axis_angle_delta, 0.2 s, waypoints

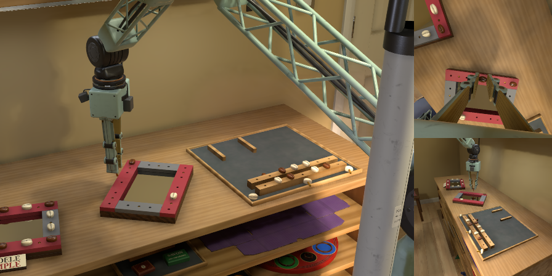R 956 241 876, 0 0 -100, 79 -61 0, 25. Camera -496 745 1681, 79 -44 -43, -48 -88 1

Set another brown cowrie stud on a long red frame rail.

position: -0.5 -0.6 -0.3; rotation: -0.13 0.99 -0.03 0.3; gripper: 2.1
